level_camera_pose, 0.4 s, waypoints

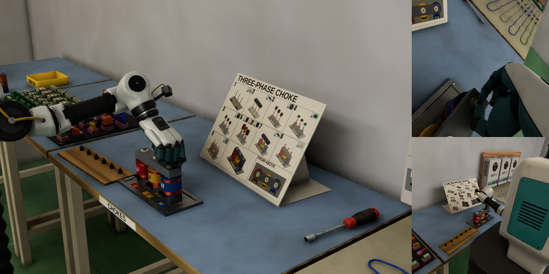R -98 563 1268, 0 100 1, 76 1 -65, 0, tips 17 35 106, 19 56 108, 7 44 69, -10 41 61, -21 40 55. Base. Camera 663, 0 35 94, 100 1 0
R475641567500600501576501435000t500500500i500500500m500500500r500500500l500500500 B500500500

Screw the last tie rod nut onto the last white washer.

R475641568500600500503500400000t500502499i500499500m500500501
